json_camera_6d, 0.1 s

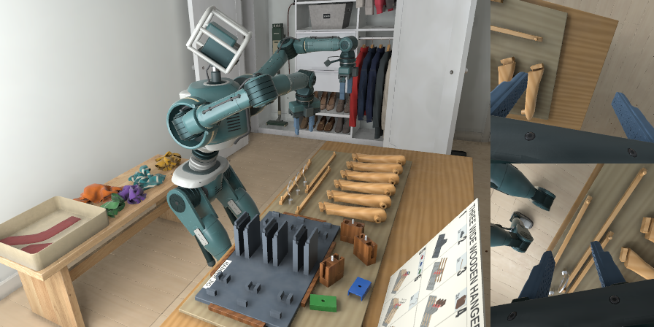R 229 -132 1484, 6 82 57, 95 -22 22, 48. L 441 -306 1669, 6 92 40, 47 -37 80, 110. Base. Camera 678, -6 -92 -40
{"right": {"position": [0.229, -0.132, 1.484], "rotation": [-0.303, -0.524, 0.796, 0.951, -0.222, 0.216], "gripper": 0.048}, "left": {"position": [0.441, -0.306, 1.669], "rotation": [-0.881, -0.142, 0.450, 0.469, -0.375, 0.800], "gripper": 0.110}, "base": [0.000, 0.000, 0.000]}

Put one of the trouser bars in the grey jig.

{"right": {"position": [0.240, -0.104, 1.516], "rotation": [-0.021, -0.618, 0.786, 0.994, -0.097, -0.050], "gripper": 0.024}, "left": {"position": [0.441, -0.307, 1.669], "rotation": [-0.882, -0.142, 0.450, 0.469, -0.374, 0.800], "gripper": 0.110}, "base": [0.000, 0.000, 0.000]}
